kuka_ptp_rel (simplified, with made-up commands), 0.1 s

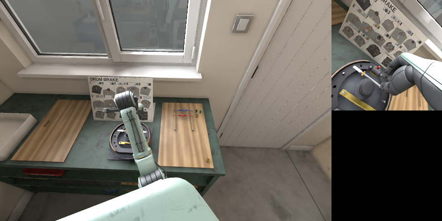R joints -94 30 101 -13 -107 18, 63 596 153, -4 -18 -98, 36 91 -18, 12, tips 20 40 149, 31 72 150, 9 72 150, -13 49 77. Torso joints 625. Base. Head 70 48. Camera 57 74 804, 23 63 -74, 94 -34 0

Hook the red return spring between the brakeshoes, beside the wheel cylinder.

GRIP(12.0)
SET_ring({ring_x 0.0, ring_y -0.5, ring_z 1.2})
